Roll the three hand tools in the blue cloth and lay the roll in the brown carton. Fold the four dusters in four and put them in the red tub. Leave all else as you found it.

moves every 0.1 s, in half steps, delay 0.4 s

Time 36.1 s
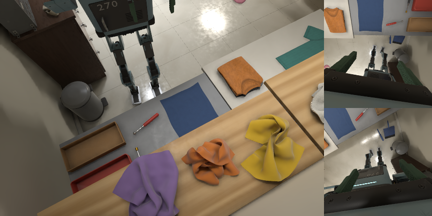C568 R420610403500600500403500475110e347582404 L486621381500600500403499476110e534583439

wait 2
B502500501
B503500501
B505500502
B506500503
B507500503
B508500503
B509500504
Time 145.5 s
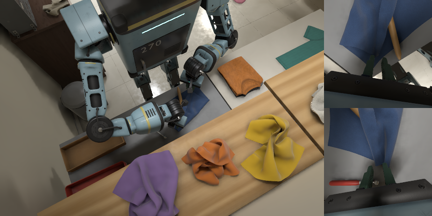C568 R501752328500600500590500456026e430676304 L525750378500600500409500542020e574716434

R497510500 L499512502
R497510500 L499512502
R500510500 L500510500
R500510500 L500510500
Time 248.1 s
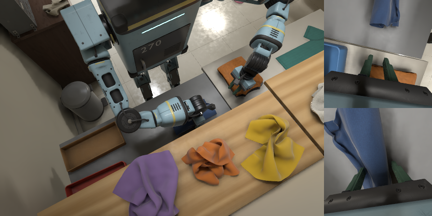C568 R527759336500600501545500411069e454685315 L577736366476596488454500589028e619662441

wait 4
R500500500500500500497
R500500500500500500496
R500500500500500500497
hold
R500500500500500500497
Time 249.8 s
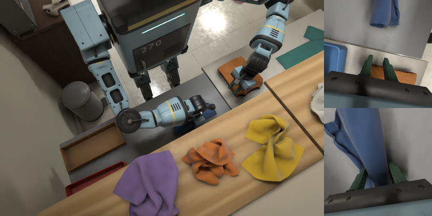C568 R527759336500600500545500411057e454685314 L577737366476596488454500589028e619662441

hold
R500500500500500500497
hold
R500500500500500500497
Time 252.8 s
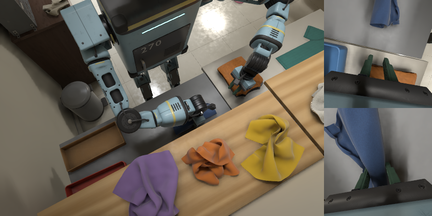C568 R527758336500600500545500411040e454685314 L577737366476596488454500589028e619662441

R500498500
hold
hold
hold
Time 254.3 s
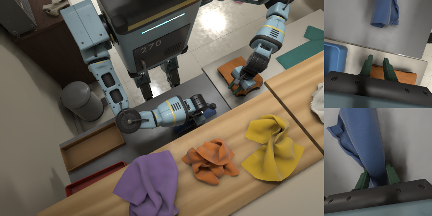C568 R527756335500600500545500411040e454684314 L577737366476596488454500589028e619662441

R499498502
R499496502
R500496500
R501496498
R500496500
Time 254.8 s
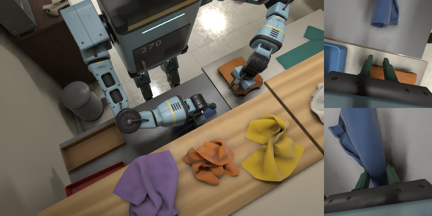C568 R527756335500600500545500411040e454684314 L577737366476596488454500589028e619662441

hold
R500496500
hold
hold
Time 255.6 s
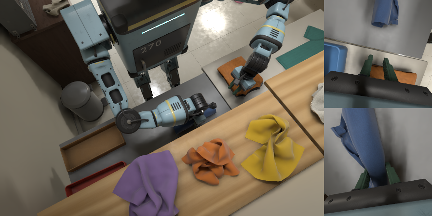C568 R527754335500600500545500411040e454683313 L577737366476596488454500589028e619662441

R500498500500500500495
hold
R500500500500500500495
hold
R500500500500500500495
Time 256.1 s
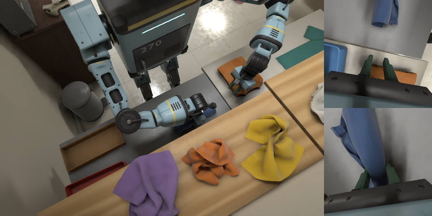C568 R527755335500600500545500411039e454683313 L577737366476596488454500589028e619662441

hold
R500500500500500500495
hold
R500500500500500500495
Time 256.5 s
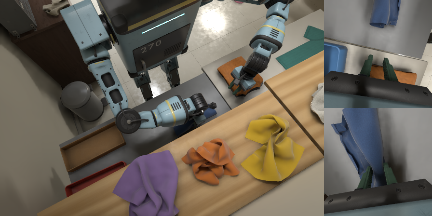C568 R527754335500600500545500411030e454683313 L577737366476596488454500589028e619662441

hold
R500500500500500500495
hold
hold
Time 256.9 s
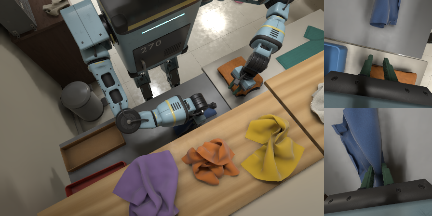C568 R527754335500600500545500411021e454683313 L577737366476596488454500589028e619662441

hold
hold
hold
hold
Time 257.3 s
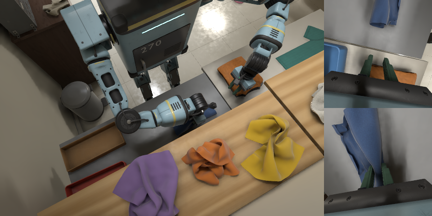C568 R527754335500600500545500411021e454683313 L577737366476596488454500589028e619662441

R500498500
hold
R500496500
R500494500
R500494500
R500496500
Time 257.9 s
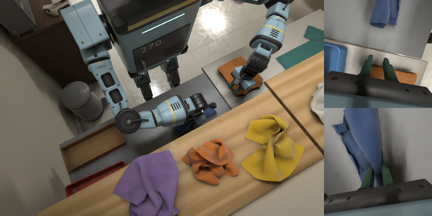C568 R527754335500600500545500411021e454683313 L577737366476596488454500589028e619662441

R500496500
R500494500
hold
R500496500
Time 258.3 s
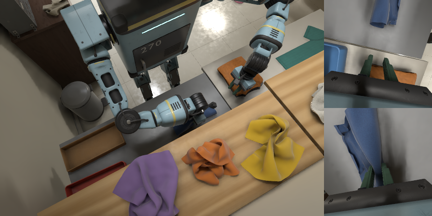C568 R527753335500600500545500411021e454683313 L577737366476596488454500589028e619662441

hold
hold
hold
hold
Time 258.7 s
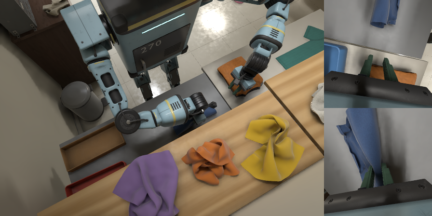C568 R527752335500600500545500411021e454682313 L577737366476596488454500589028e619662441

hold
R502496501
R502494501
R500494500
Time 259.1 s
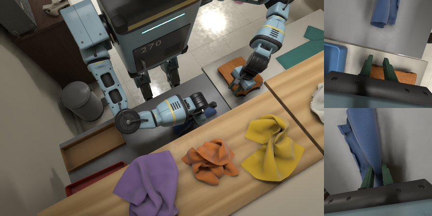C568 R527752335500600500545500411021e454682313 L577737366476596488454500589028e619662441

R500494500
R500494500
R500494500
R500494500
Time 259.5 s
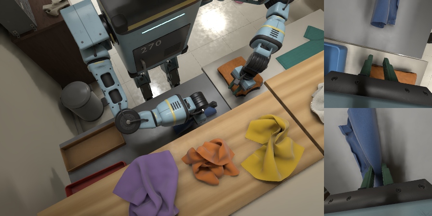C568 R527751335500600500545500411021e454682312 L577737366476596488454500589028e619662441

R500494500
hold
hold
hold
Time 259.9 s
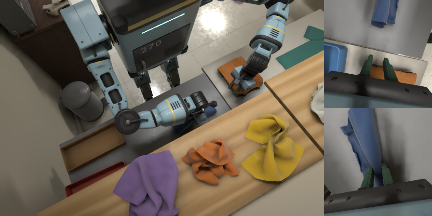C568 R527750335500600500545500411021e454681312 L577737366476596488454500589028e619662441

hold
R500498500
R500496500
R500494500
R500494500
R500494500
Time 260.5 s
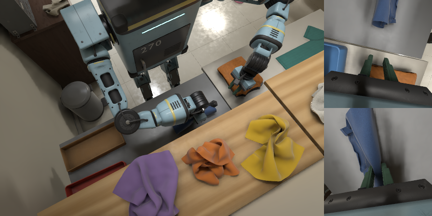C568 R527749335500600500545500411021e454681312 L577737366476596488454500589028e619662441

R500494500
R500494500
R500494500
R500494500
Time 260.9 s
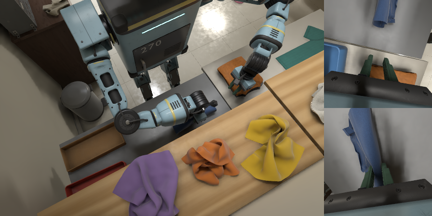C568 R527748335500600500545500411021e454681312 L577737366476596488454500589028e619662441

R500494500
hold
hold
hold
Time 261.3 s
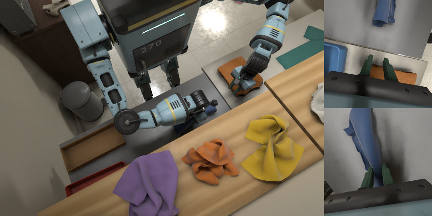C568 R527747335500600500545500411021e454680311 L577737366476596488454500589028e619662441

hold
hold
R500498500
hold
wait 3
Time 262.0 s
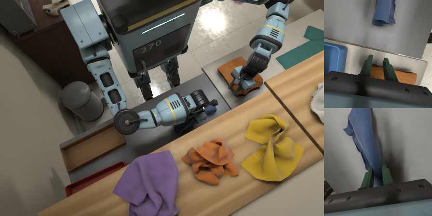C568 R527747335500600500545500411021e454680311 L577737366476596488454500589028e619662441

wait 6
R475494495
R452490491
R442488491
R444486492
R447486495e450486482
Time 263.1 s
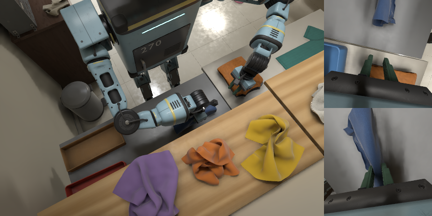C568 R526746335500600500545500411021e454680311 L577737366476596488454500589028e619662441

R447484495
R447482495
R446482496
R446480496
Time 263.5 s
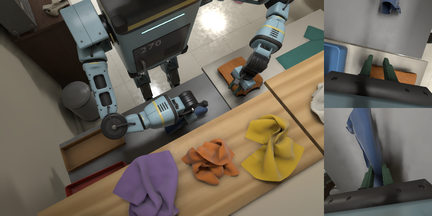C568 R514744333500600499545499411021e443679307 L577737366476596488454500589028e619662441

R447478498
R447478498
R449478496
R447478495
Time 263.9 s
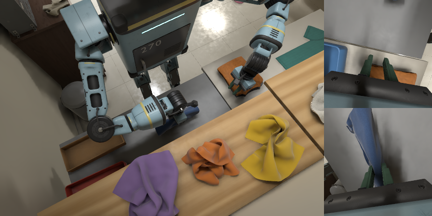C568 R502740332500600499545499411021e432676304 L577737366476596488454500589028e619662441

R448478493
R448478490
R448476490
R447476492
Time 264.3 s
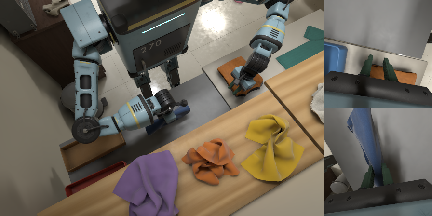C568 R490735331500600499545500411021e420673303 L577737366476596488454500589028e619662441

R447476492e442470506
R448476490e443468509
R449478489e442472514
R449482486e441476518
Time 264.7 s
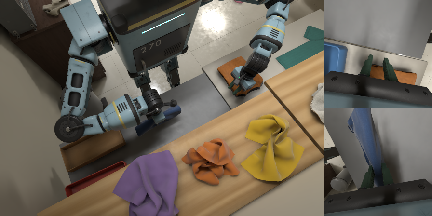C568 R479730329500600499545499411021e408669303 L577737366476596488454500589028e619662441

R448486485e441476521
R447490482
R449494480
R449494480
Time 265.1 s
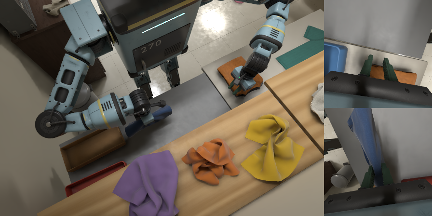C568 R467725327500600499545500411021e395662305 L577737366476596488454500589028e619662441

R449496480
R449496480
R447496479
R447496476
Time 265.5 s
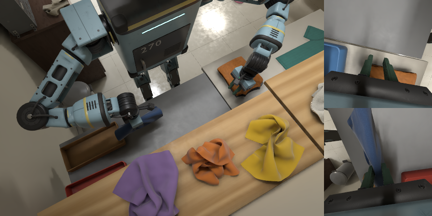C568 R457724323500600499545499411021e381657311 L577737366476596488454500589028e619662441

R447498476
R447498476
R447498476
R448498478
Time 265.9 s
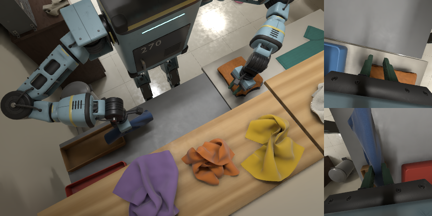C568 R444723318500600499545500411021e369652319 L577737366476596488454500589028e619662441

R448500478
R448500475
R448498475
R448498475
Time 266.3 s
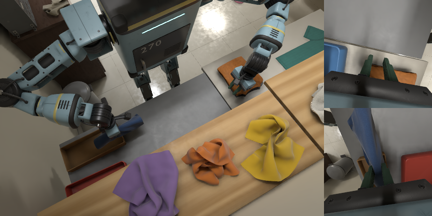C568 R432722313500600499545500411021e360647329 L577737366476596488454500589028e619662441

R448500475
R450500476
R450500476
R448500475
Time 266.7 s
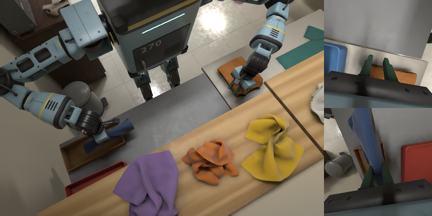C568 R421722308500600500545500411021e354643337 L577737366476596488454500589028e619662441

R448500475
R450500476e490496521
R454502477e493502518
R470500486
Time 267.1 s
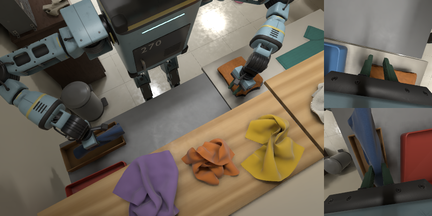C568 R409723302500600500545500411021e351640343 L577737366476596488454500589028e619662441

hold
R500494497
hold
hold
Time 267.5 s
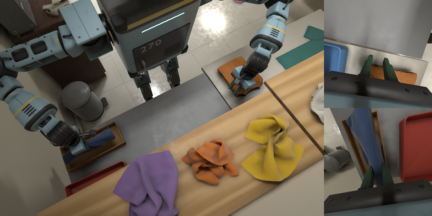C568 R400723297500600499545499411021e349638348 L577736366476596488454500589028e619661441

hold
hold
hold
hold
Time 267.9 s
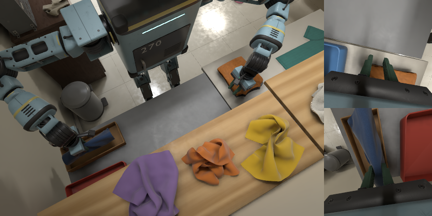C568 R398723297500600499545499411021e349638348 L577737366476596488454500589028e619662441

hold
hold
hold
hold
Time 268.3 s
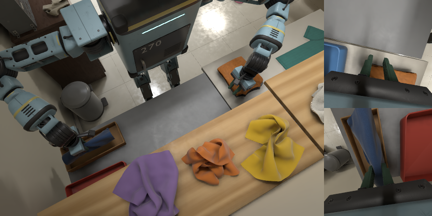C568 R398723297500600499545499411021e349638348 L577737366476596488454500589028e619662441

hold
hold
hold
hold
